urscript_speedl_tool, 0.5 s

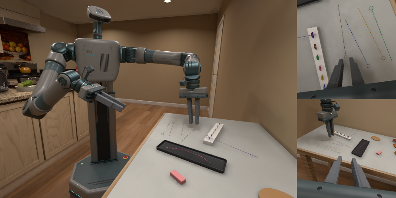R -114 176 622, 89 44 -13, -14 0 -99, 30. L 231 265 701, 9 99 -12, -80 14 59, 19. Camera 304, 0 22 98, 100 -2 0

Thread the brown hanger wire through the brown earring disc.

speedl(in_tool([0.000, 0.000, 0.000, 0.00, 0.00, 0.00]), a=5) # right
rq_move(195) # right
speedl(in_tool([0.001, -0.003, 0.049, -0.16, -0.05, 0.00]), a=5) # left
rq_move(217) # left
